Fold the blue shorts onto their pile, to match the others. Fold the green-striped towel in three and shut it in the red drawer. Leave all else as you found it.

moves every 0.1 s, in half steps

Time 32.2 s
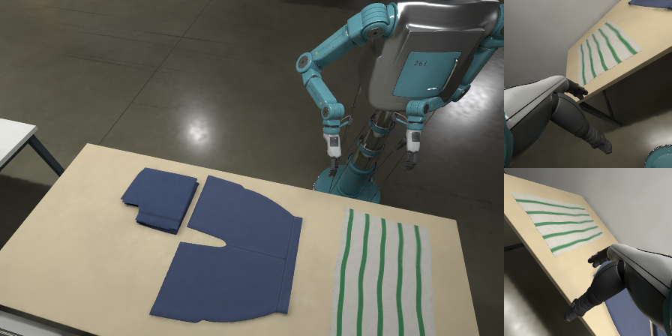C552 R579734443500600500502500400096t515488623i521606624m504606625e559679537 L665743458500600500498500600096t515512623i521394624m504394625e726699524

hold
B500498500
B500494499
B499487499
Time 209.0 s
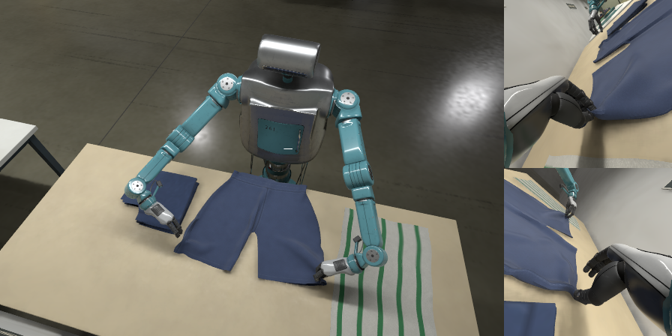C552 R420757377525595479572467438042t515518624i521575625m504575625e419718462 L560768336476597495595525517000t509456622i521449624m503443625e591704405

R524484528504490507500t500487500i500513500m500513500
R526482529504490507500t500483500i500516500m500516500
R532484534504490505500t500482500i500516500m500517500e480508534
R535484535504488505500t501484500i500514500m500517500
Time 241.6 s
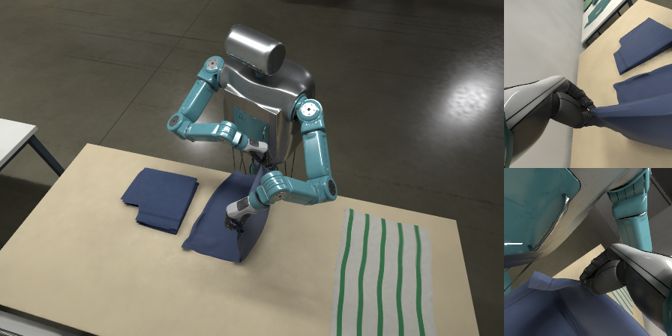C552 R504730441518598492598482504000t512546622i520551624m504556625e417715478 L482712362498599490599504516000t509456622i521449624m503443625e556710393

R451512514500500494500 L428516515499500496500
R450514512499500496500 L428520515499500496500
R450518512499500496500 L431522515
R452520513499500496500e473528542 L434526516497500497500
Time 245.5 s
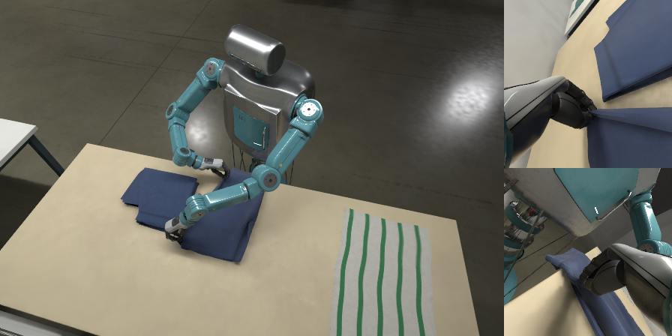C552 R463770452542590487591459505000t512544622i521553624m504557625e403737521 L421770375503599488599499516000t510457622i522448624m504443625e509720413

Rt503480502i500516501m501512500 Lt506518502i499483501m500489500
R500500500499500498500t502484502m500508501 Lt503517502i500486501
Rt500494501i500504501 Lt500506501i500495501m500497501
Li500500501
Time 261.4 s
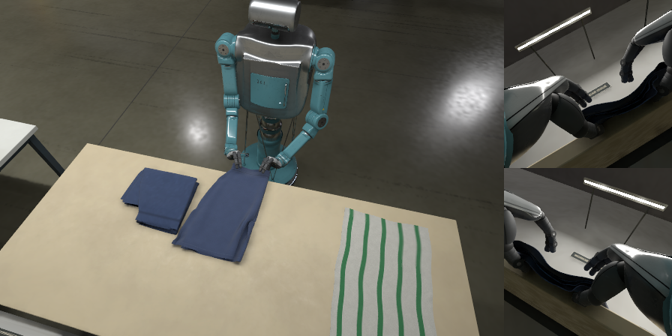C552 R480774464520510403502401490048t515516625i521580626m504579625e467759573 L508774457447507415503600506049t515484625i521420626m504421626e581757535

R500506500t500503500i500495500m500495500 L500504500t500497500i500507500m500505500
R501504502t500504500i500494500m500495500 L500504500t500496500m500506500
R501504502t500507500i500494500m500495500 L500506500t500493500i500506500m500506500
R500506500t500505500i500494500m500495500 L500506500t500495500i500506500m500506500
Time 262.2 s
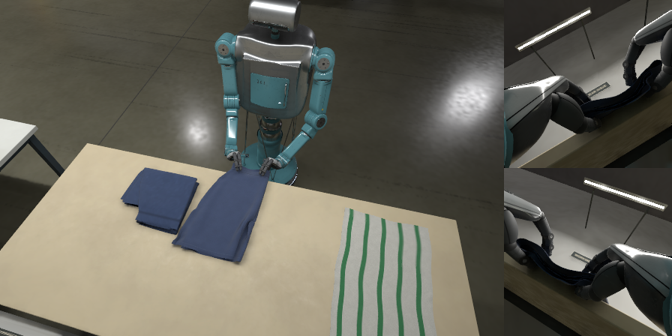C552 R480776464520511403502401490023t515527625i521565626m504566625e467758572 L508776457447507416503600506023t516473625i521435626m504436626e580757535

R500506500t500506500i500494500m500495500 L500506500t500494500i500507500m500506500
R500504500t500506500i500494500m500495500 L500504500t499494499i500507499m500506499
R500504500t500507500i500493500m500495500 L500504500t499494499i500507499m500506499
R500504500t500507500i500493500m500494500 L500506500t500494500i500506500m500505500
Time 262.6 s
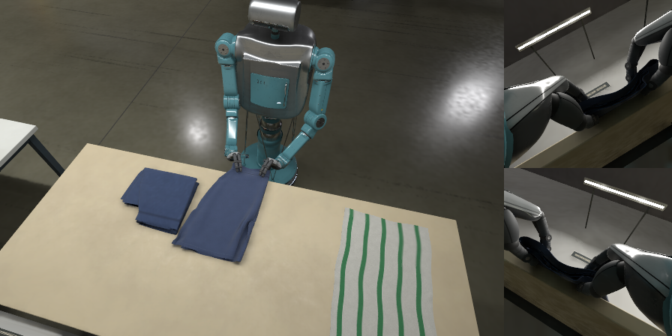C552 R480777464520511403502401490010t516534625i521558626m504560626e467758571 L508777458447507416503600506008t515466624i521443625m504443625e579757534

R500506500t500507499i500493499m500494499 Lm500505500
Rt499507499i500492499m500494500 L500502500t500495500i500506500m500505500
Rt499508499i500492498m500494500 Lt500492499i500507498m500506499
Rt499504499i499497499m500494500 Lt500494499i500508498m500507499
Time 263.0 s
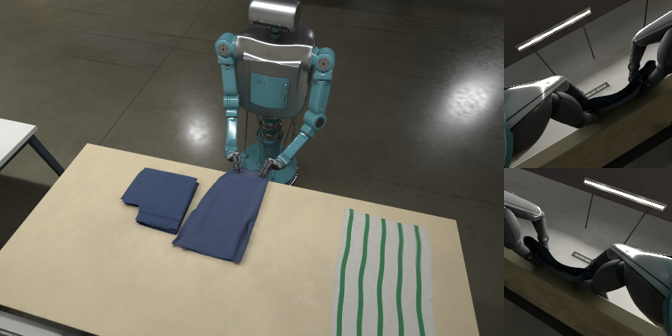C552 R480778464520510403502401490004t515536626i522554627m504555626e467758570 L508778458447507415503600506004t515465626i521446627m504446626e578757534

Rm500492499 Lt500492498i500505498m500503498
Rt501514496i499491497m501494497 Lt502479493i498513495m501508496
Rt502526490i498482493m501491494 Lt503467487i497521491m501512494
Rt504536483i497476489m501487492 Lt505461482i497525488m501514493
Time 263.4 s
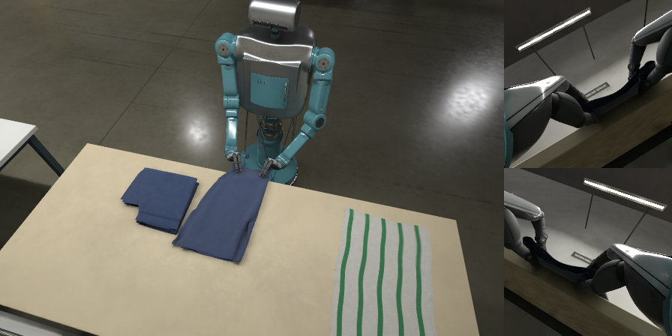C552 R480778464520510403502401490002t515537626i520554627m504554627e467758570 L508778458447507415503600506002t515465626i521449626m504447626e578757534

Rt504537482i498474488m501486492
Lt505461481
Lm504513493
Lt505461482
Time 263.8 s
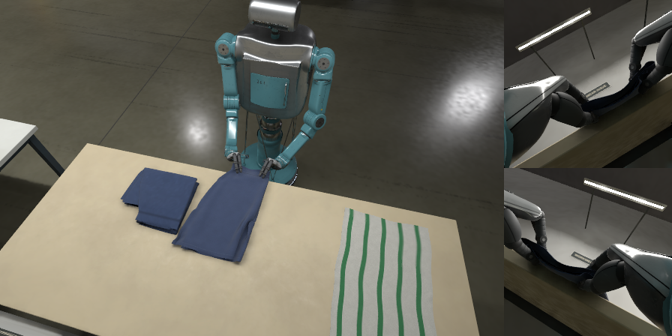C552 R480778464520510403502401490000t515538625i522553626m504554627e467758570 L508778458447506415503600506001t515464626i521449626m503448626e578757534

Rt504537482
hold
hold
Le505496490
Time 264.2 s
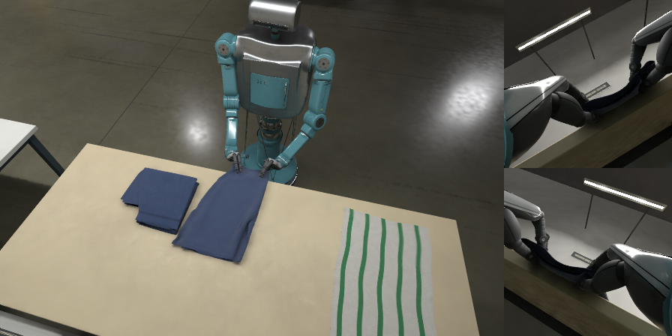C552 R480778464520510403502401490000t515538626i522553626m504554627e467758570 L508778458447507415503600506001t515464626i522449626m509448626e578757534

Le510492480
Le509490473
Le509490473
Le508490474
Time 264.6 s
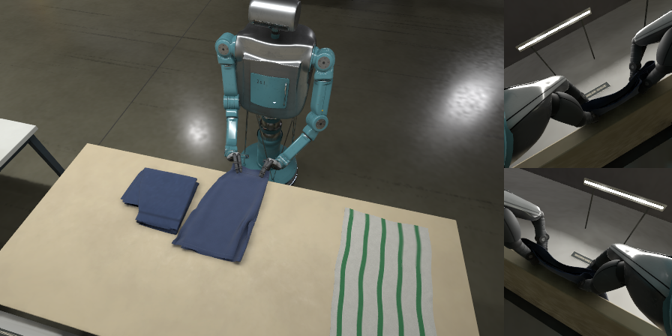C552 R480778464520510403502401490000t515538626i522553626m504554627e467758570 L508778458447507415503600506001t515464626i522449626m509448626e580755529

R503502501 L500500500e511492479
R505498507504500499500 L504496505504500499500e523496492
R509494512506498498500 L509494512506500498500
R510488516508498497500e498506537 L510490516508500497500
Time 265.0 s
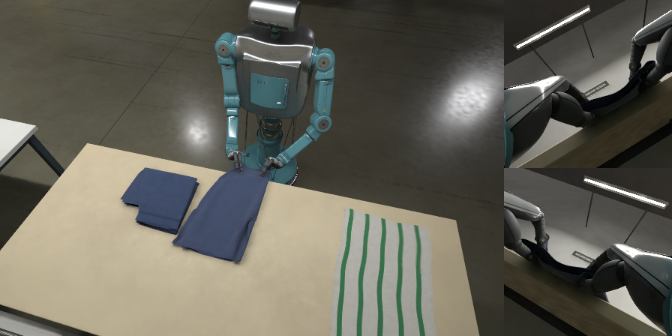C552 R481777466521513403501401487000t515538626i522553626m504553626e468759573 L509777459447510416504600509000t515464626i522450626m509448626e585754527

R512486517508500499500e499506543 L511486517508500497500
R513484519510500498500 L512482517508500499500
R513482519511500496500 L513480519510500498500
R512478521511500496500 L514478521512500498500
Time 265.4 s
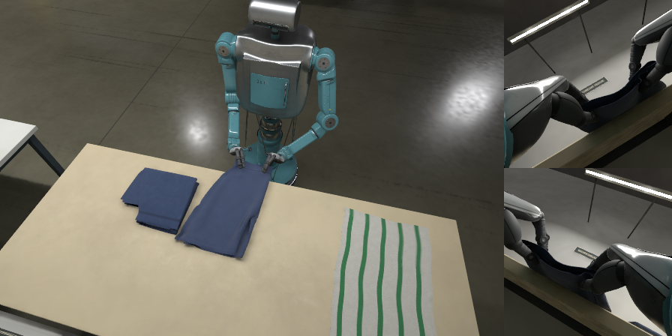C552 R484774469521520404499402479000t515538626i522553626m504553626e468760583 L511774463448517417506599516000t515464626i522450626m509448626e594754531

R513476523514500497500 L514478522516500496500
R515476524516500496500 L515476524518500496500
R517474524518500496500 L515472524518500496500
R517472524519500495500 L517470524518500496500
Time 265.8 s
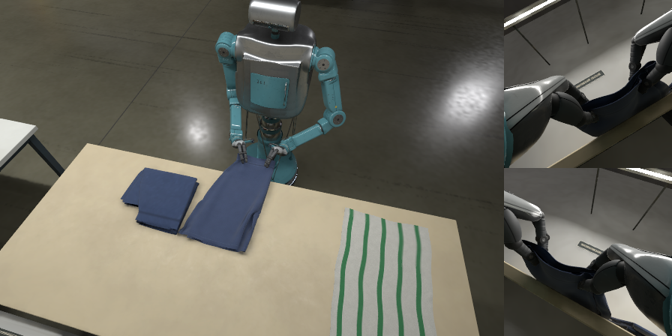C552 R487769474522531408497405467000t515538626i522553626m504553626e470760593 L514769468448529419509595529000t515464626i522450626m509448626e604753536

R514470522521500494500 L514470522519500495500
R514470522521500494500e505494538 L514470522521500494500e540490522
R514468521521500494500e501494533 L514468521521500494500
R511468517521500494500 L512468517522500496500
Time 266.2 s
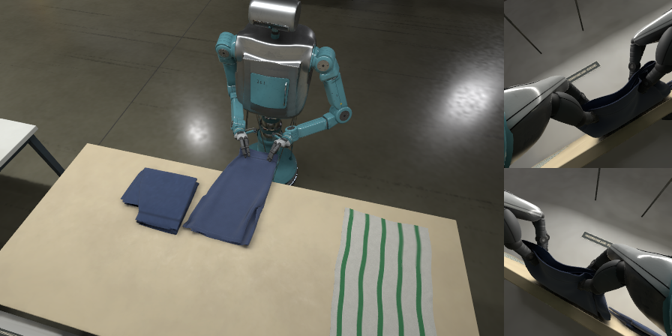C552 R490763479523545414493412453000t515538626i522553626m504553626e470759602 L518763473450544425513589543000t515464626i522450626m509448626e612751541

R510468516521500494500 L510468516522500496500
R509470512519500495500 L509470514519500495500
R509470512519500495500e456502497 L510470511519500495500
R508470510519500495500e444502486 L508470510519500495500
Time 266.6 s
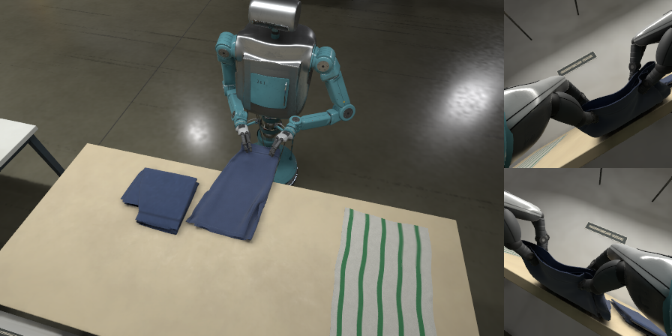C552 R492757482525556421490421440000t515537626i522552626m504553626e464759604 L520757476451556433516581556000t515464626i522450626m509448626e616749544

R505470509519500495500e443502478 L507470508519500495500
R505472507519500495500e449500472 L506472506519500495500
R506474506518500496500e455500470 L506474506518500496500
R506476506516500496500e462500467 L505476507516500496500
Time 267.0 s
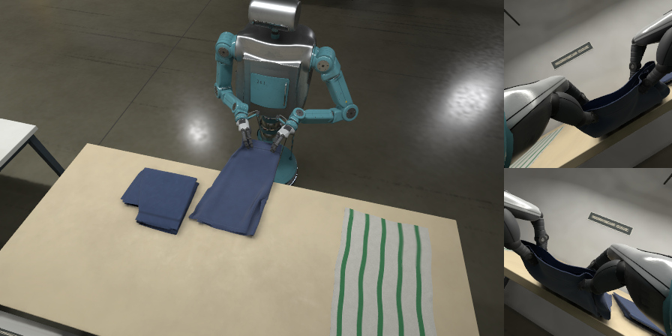C552 R493752484527564428487429431000t515537626i522552626m504553626e453759598 L521752477453565440518573566000t515464626i522450626m509448626e619747540

R505478507516500496500e469500467 L504478505516500496500
R504480505516500496500e474498465 L503480503515500495500
R503480503514500497500e480496467 L503480503513500495500
R503484501512500498500e487498471 L503482503512500498500
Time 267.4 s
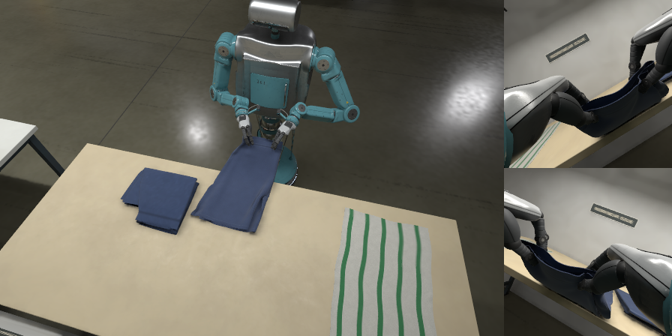C552 R494747485529572436485438423000t514537626i522552626m504553626e447758591 L522748479455573448521564574000t514464626i521450625m509448626e619745535

R503486501510498498500e494500479 L503486501510500498500
Re500500487
R500496500502500499500
hold
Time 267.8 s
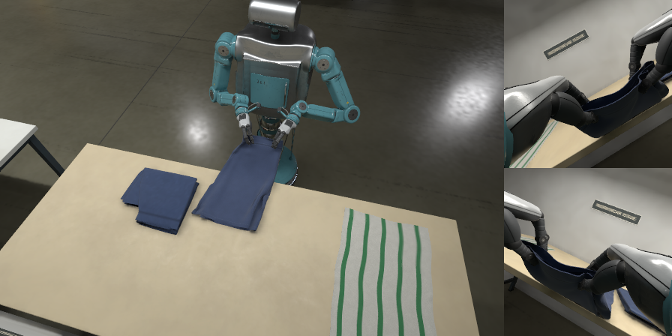C552 R494746485530574439485441421000t514537626i522552626m504553626e447758588 L522746479456575451521562576000t514464626i521450625m509448626e619744533

hold
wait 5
R500498500e490496497 L500498500
R500488500e461480480 L500488500e503484490
R498474501e436456466 L499474503e507464483
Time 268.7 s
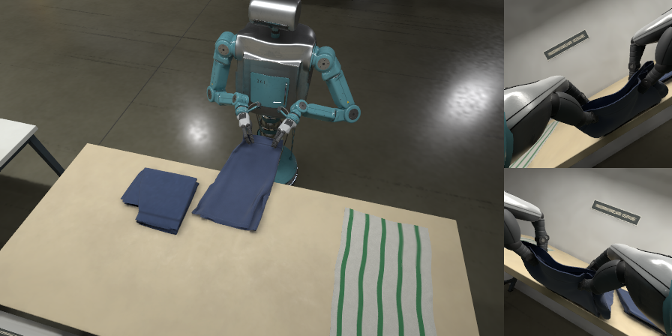C552 R494745485530573439485440421000t514537626i522552626m504553626e444757587 L522745479456575451521562576000t514464626i521450625m509448626e619743532

R498460501500500500500e433436462 L501458502e508446480
R501448502e443428461 L501448502e506438481
R501444502500500500500e452426462 L500444500e504440482
R500450500e465432474 L500452500e504444488
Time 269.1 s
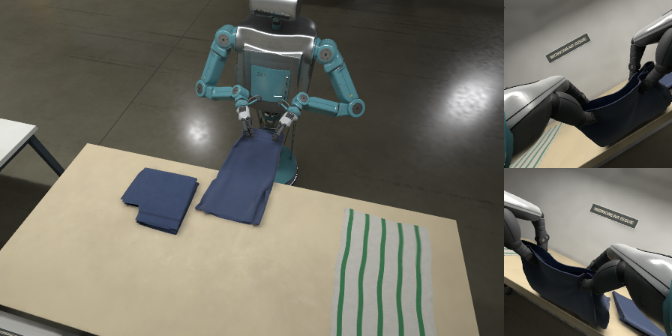C552 R494734485529573438485440421000t514537626i522552626m504553626e432743579 L522734479456575451521562576000t514464626i521450625m509448626e620731528

R500454500e474436482 L500456500e504446492
R500458500e480440486 L500458500e503448497
R500458500e481440488 L500456500e502448495
R500458500e483440487 L500458500e503448497
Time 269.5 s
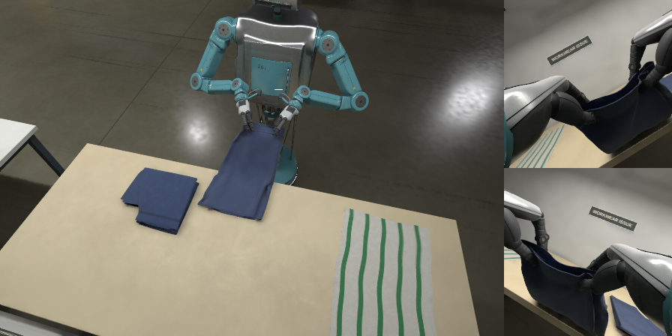C552 R494726485529573439485440421000t514537626i522552626m504553626e427730575 L522726479456575451521562576000t514464626i521450625m509448626e620720527

R500456500e483438487 L500458500e503448497
R500458500e483438487 L500458500e503448497
R500466500e484440491 L500464500e503448497
R500478500e487448494 L500478500e504456501
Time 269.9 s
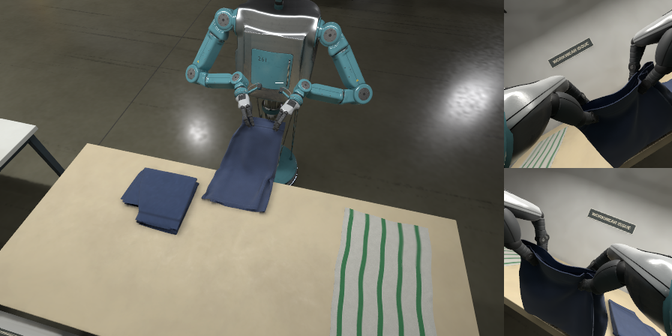C552 R494717485530573439485440421000t514537626i522552626m504553626e424717573 L522717479456575451521562576000t514464626i521450625m509448626e621709526

Re489468493 Le504476499
R500498500
hold
hold
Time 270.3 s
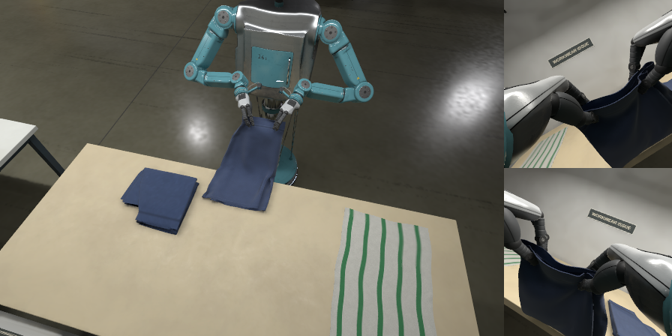C552 R494717485530573439485440421000t514537626i522552626m504552626e423713572 L522716479456575451521562576000t514464626i521450625m509448626e621706526

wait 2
L500500500
hold
R500500500 L500502500
Re500490506 Le502490506
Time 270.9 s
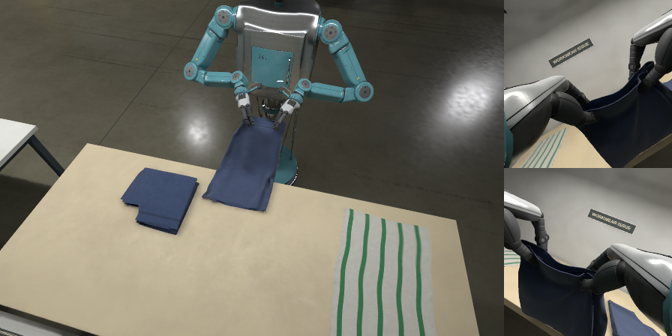C552 R494716485530573439485440421000t514537626i522552626m504552626e423713572 L522717479456575451521562576000t514464626i521450625m509448626e621706526

Re502482512 Le502482510
Re504474516 Le503474514
R501504502e504472518 L501502502e501472515
Re506470517 Le502470516
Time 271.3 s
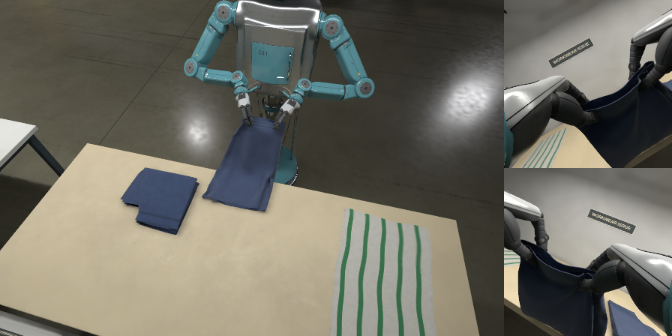C552 R494716485530573439485440421000t514537626i522552626m504552626e423708575 L522716479456575451521562576000t514464626i521450625m509448626e621702529

Re506468517 Le500470517
R499498503e508468516 Le499470515
Re507470514 Le498472513
Re507476512 L500498500e498476511
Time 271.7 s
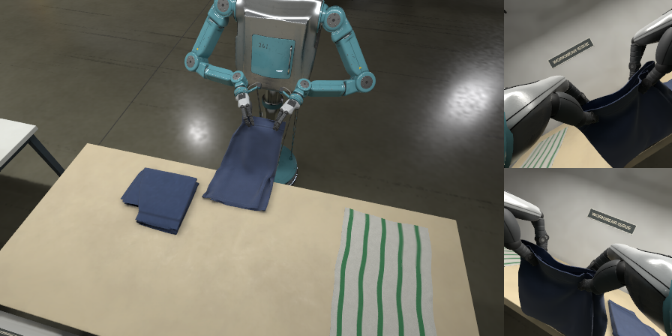C552 R494717485530573439485440421000t514537626i522552626m504552626e425701578 L522717479456575451521562576000t514464626i521450625m509448626e621695532

Re507480508 Le498480507
R500498500
hold
hold
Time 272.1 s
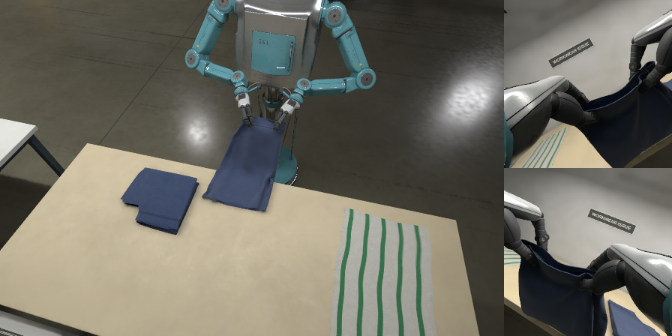C552 R494717485530573439485440421000t514537626i522552626m504552626e426699579 L522717479456575451521562576000t514465626i521450625m509448626e621693533

hold
hold
hold
R497488492 L498488494
R497478486 L498478488
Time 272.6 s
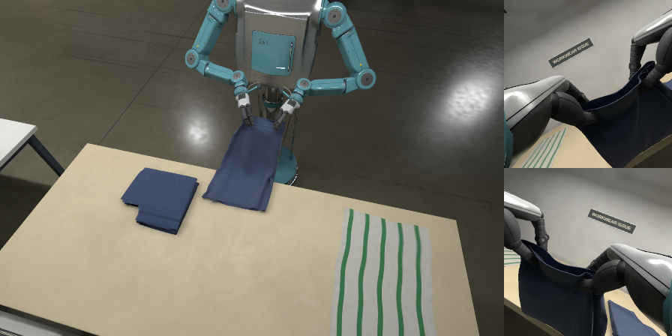C552 R494716485530573439485440421000t514537626i522552626m504552626e426699579 L522716478456575451521562576000t514465626i521450625m509448626e621693532

R495476481 L496476482
R494482479 L494482479
R493494475 L492492473
R492504471 L493504469
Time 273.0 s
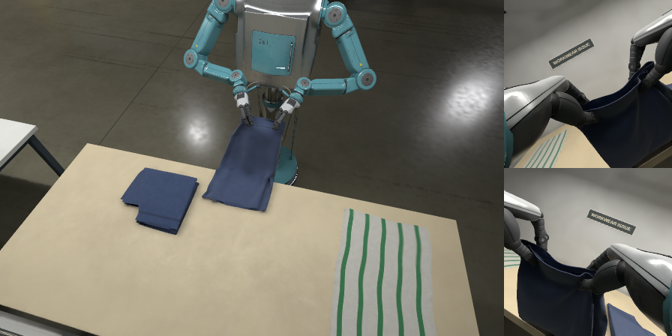C552 R493712480530573439485440421000t514537626i522552626m504552626e425697575 L521712474456575451521562576000t514464626i521450625m509448626e619691529

R492514465 L492514465
R490520461 L491520463
R490526461 L490526461
R488530462 L490530461
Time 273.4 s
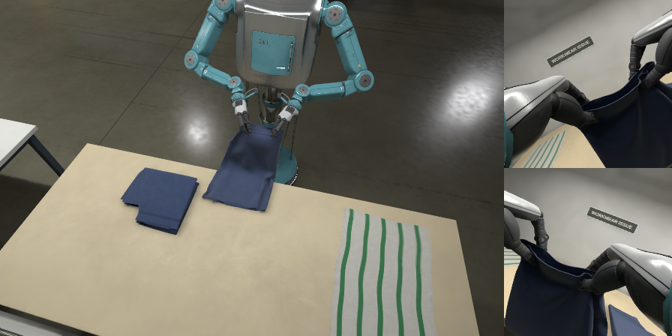C552 R491717472530573439485440421000t514537626i522552626m504552626e427697571 L519716466456575451521562576000t514464626i521450625m509448626e616692527

R490532461502500499500 L490534461
R491534463 L491536463
R492538465502500499500 L492538465502500499500
R490538465 L492538465
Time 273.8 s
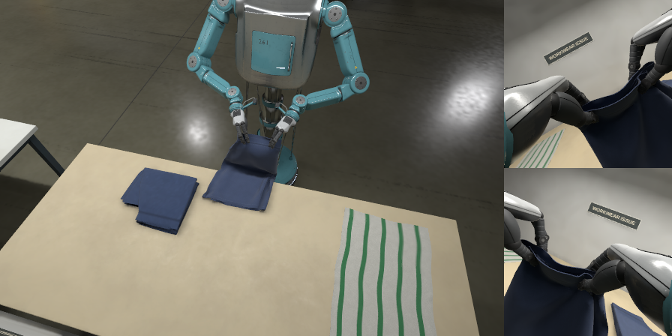C552 R489724464530574440485441421000t514537626i522552626m504552626e430697568 L517724458456575451521561576000t514464626i521450625m509448626e611694525

R489534464502500499500 L491534463502500499500
R491530463 L492530460504500499500
R490526461503500501500 L492524460
R489522459504500501500 L490522461502500499500
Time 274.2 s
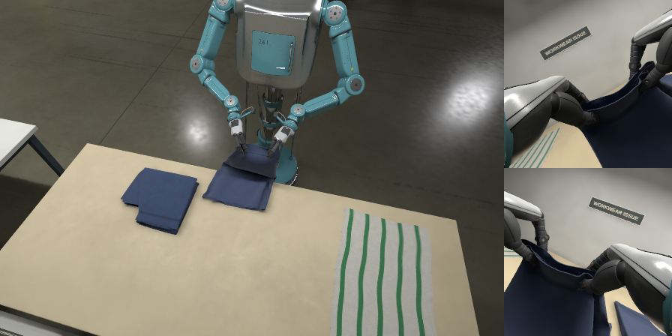C552 R487730457530574440485442420000t514537626i522552626m504552626e435697563 L515730451456577453522560577000t514465626i521450625m509448626e605694523

R489520459504500499500 L490520461502500499500
R489518459 L490518461504500499500
R491516463502500499500e530492476 L492514460504500499500
R492512465504500499500e529490475 L491514463
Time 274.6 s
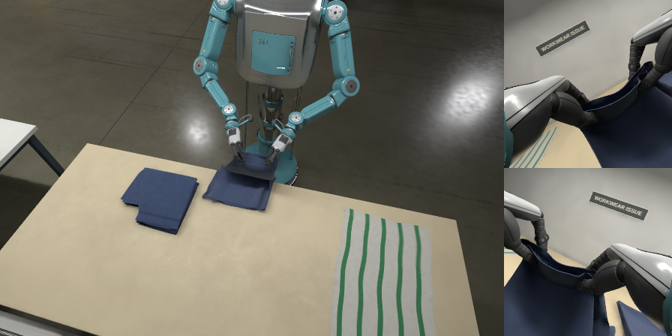C552 R485735449531575442485444419000t514537626i522552626m504552626e440696557 L513735442457578454522558578000t514465626i521450625m509448626e599694519

R492510467e525490474 L492510465502500499500
R490510467503502501500e522490473 L493510469504500499500
R491506469503502501500 L492506471
R495504474502500499500 L494506477502500499500
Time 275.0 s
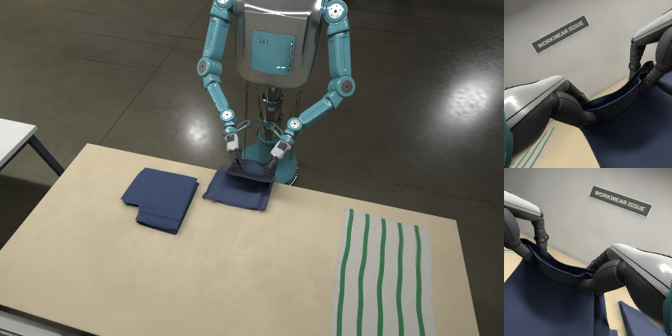C552 R483737441531577444484446417000t514537626i522552626m504552626e445694552 L511737434457579456523557579000t514465626i521450625m509448626e593692516

R497502486 L497502486
hold
hold
hold
